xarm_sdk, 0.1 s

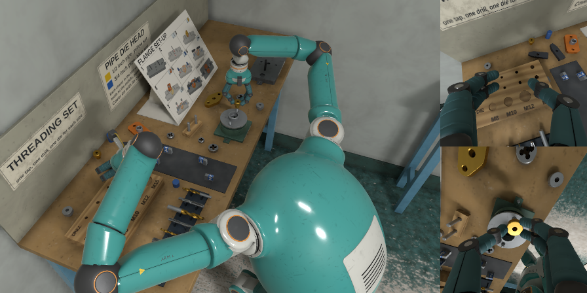R 459 -238 116, 0 0 -100, -70 -71 0, 18, tips 0 -18 145, 12 17 146, -12 18 146. L 470 299 202, 65 11 -75, 1 -99 -14, 48, tips 0 33 145, 12 -32 146, -12 -32 147. Base. Camera -174 567 980, 45 -50 -74, -74 -67 0
right.set_servo_cartesian([459.3, -237.6, 116.3, -179.9, 0.3, -44.7])
right.set_gripper_position(125)
right.move_thumb(0.0, -17.9, 144.8)
right.move_index(11.5, 17.5, 146.0)
right.move_middle(-11.5, 17.8, 146.2)
left.set_servo_cartesian([470.1, 299.2, 201.7, -169.6, -40.1, -6.3])
left.set_gripper_position(324)
left.move_thumb(0.0, 33.0, 145.3)
left.move_index(11.5, -32.0, 146.4)
left.move_middle(-11.5, -32.3, 146.6)
base.move(0.0, 0.0, 0.0)

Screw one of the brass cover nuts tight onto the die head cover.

right.set_servo_cartesian([459.0, -237.2, 114.8, -179.9, 0.3, -44.7])
right.set_gripper_position(24)
right.move_thumb(0.0, -4.2, 139.6)
right.move_index(11.5, 8.2, 142.9)
right.move_middle(-11.5, 6.3, 142.0)
left.set_servo_cartesian([470.0, 299.2, 201.7, -169.5, -40.1, -6.4])
left.set_gripper_position(325)
left.move_thumb(0.0, 32.6, 145.2)
left.move_index(11.5, -32.1, 146.3)
left.move_middle(-11.5, -32.2, 146.6)
base.move(-0.2, 0.0, 0.0)
